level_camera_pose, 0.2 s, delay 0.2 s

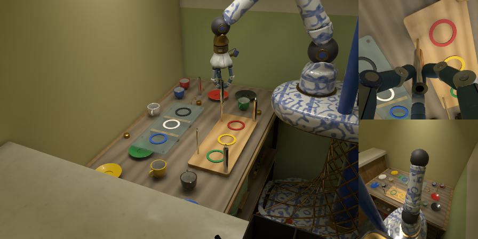R 138 619 1248, 1 100 -1, 16 -1 -99, 11, tips 0 -13 145, 13 7 146, -11 6 146. Base. Camera 839, -4 53 85, 100 7 0
R535655562501600499516499401011t500500500i500500500m500500500 B500500500

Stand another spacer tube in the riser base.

R535671562501600499516499401000t500516491i477486484m523492486
